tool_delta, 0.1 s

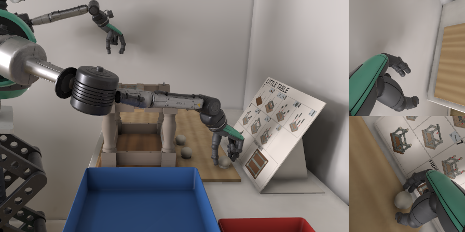R 176 420 999, 1 100 1, 81 -1 59, 53, tips 15 13 124, 24 81 126, 7 81 125, -10 40 66, -21 39 60. L -280 158 1663, 0 100 -1, -71 0 -71, 53, tips 15 -12 125, 24 -80 126, 6 -81 126, -10 -40 66, -22 -39 60. Base. Camera 459, 1 27 96, 100 -4 0

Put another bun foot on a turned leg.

R500500500500500500481t502512500i497491500m497492500r500500500l500500500 Lt500500500i500500500m500500500r500500501l501500500 B500500500
